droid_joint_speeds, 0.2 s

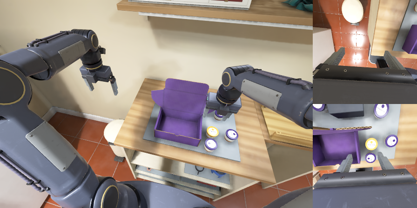R joints -34 21 -19 99 -16 62 23, 452 -136 180, 10 0 -99, 0 -100 0, 70. L joints 8 13 -2 84 -19 80 -7, 443 364 227, 0 0 -100, 0 -100 0, 110. Torso joints 471. Base. Camera 48 19 662, 64 16 -75, 24 -97 0

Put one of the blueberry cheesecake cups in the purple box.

[0.42, -0.14, -0.17, 0.42, -0.15, -0.73, -0.40, 0.36, 0.00, 0.00, 0.00, 0.00, 0.00, 0.00, 0.00, 0.00, 0.000, 0.000, 0.000, 0.00]
